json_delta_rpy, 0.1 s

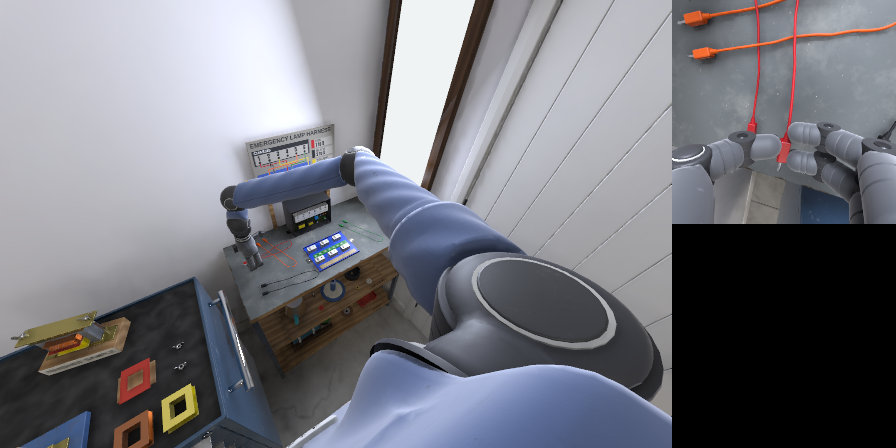R 848 -193 849, 15 1 -99, -99 -2 -15, 5, tips 0 -14 159, 15 13 160, -15 14 160. Base. Head -41 41. Camera 123 -61 1642, 56 -49 -67, -66 -75 0

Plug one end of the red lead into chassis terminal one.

{"arm": {"position": {"x": -2.2, "y": -9.6, "z": 16.3}, "rotation": {"roll": 0.3, "pitch": -2.8, "yaw": -3.2}, "grip": 0.00}}
